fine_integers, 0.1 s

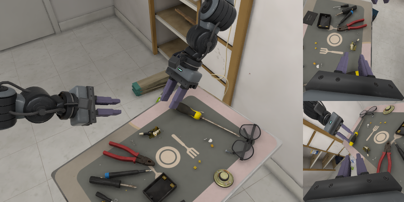R 272 29 162, -2 83 -55, 79 -33 -52, 20. L 288 197 105, 8 -58 -81, -99 -14 0, 32. Base. Camera 768 -78 686, -63 28 -72, 48 88 -8
27247,2889,16184,-19741,-9747,-4973,1990,28823,19708,10479,20044,-17470,6493,3218,0,0,0

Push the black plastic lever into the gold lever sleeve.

done
